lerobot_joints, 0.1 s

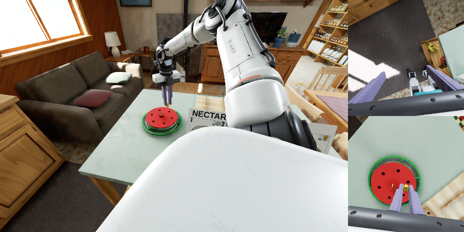R joints -40 126 -3 70 -41 62 15, 429 -599 110, -1 0 -100, -58 -81 0, 16. L joints 145 23 -124 74 -42 99 -141, 464 177 409, 0 0 -100, 0 -100 0, 128. Torso joints 397. Base. Head -62 40. Camera 110 -75 526, 36 -68 -64, -88 -47 0
{"right_j1.pos": -40.1, "right_j2.pos": 126.4, "right_j3.pos": -3.2, "right_j4.pos": 69.5, "right_j5.pos": -41.3, "right_j6.pos": 62.3, "right_j7.pos": 14.8, "right_grip.pos": 13, "left_j1.pos": 145.0, "left_j2.pos": 23.5, "left_j3.pos": -124.0, "left_j4.pos": 73.5, "left_j5.pos": -42.0, "left_j6.pos": 99.4, "left_j7.pos": -141.3, "left_grip.pos": 100, "t1.pos": 396.8, "forward.pos": 0.0, "left.pos": 0.0, "turn_left.pos": 0.0, "pan.pos": -62.0, "tilt.pos": 39.9}

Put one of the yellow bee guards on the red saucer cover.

{"right_j1.pos": -52.0, "right_j2.pos": 129.5, "right_j3.pos": 6.1, "right_j4.pos": 59.5, "right_j5.pos": -38.2, "right_j6.pos": 64.2, "right_j7.pos": 8.9, "right_grip.pos": 0, "left_j1.pos": 145.0, "left_j2.pos": 23.5, "left_j3.pos": -123.9, "left_j4.pos": 73.4, "left_j5.pos": -41.9, "left_j6.pos": 99.5, "left_j7.pos": -141.3, "left_grip.pos": 100, "t1.pos": 396.8, "forward.pos": 0.0, "left.pos": 0.0, "turn_left.pos": 0.0, "pan.pos": -61.9, "tilt.pos": 39.9}
